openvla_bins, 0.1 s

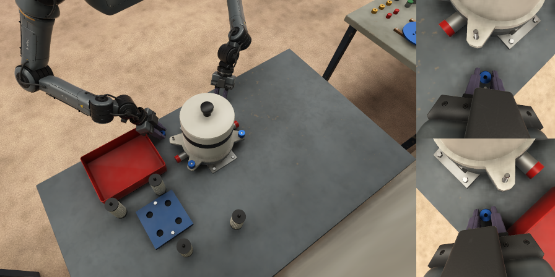R -193 -23 1123, 49 43 76, -3 88 -48, 26. L 49 -163 1197, -16 86 49, -95 -26 15, 26. Base. Camera 994, -1 -48 -88

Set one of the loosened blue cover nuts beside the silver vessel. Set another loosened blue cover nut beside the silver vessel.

128 128 128 128 128 128 1 128 128 128 128 128 128 1 128 128 128
